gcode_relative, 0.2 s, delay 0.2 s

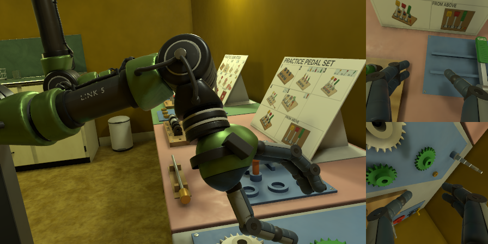R 613 -319 114, 75 -14 -64, 57 61 54, 59, tips 0 -39 145, 12 37 146, -12 37 146. L 562 236 108, 56 12 -82, 19 -98 -2, 70, tips 0 44 145, 12 -43 147, -12 -43 147. Base. Camera 492 -644 325, -5 97 -25, 100 3 -8

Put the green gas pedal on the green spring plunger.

T1 G91 G1 X0.3 Y-0.3 Z-0.8 A-10.8 B2.9 C9.5 S59.1
T2 G91 G1 X20.1 Y-41.3 Z-2.5 A-0.7 B4.6 C-0.2 S70.0
